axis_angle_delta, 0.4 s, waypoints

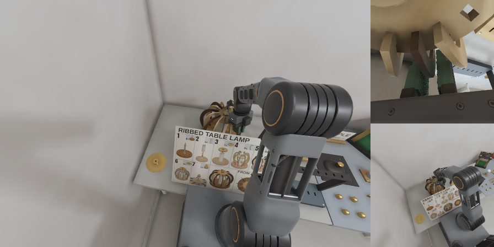R 455 -11 174, -22 -16 -96, 59 -81 0, 15. Base. Camera 14 179 737, 61 10 -79, 17 -99 0

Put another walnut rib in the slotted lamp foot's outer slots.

position: 0.1 -0.7 5.9; rotation: -0.01 -0.24 -0.97 0.5
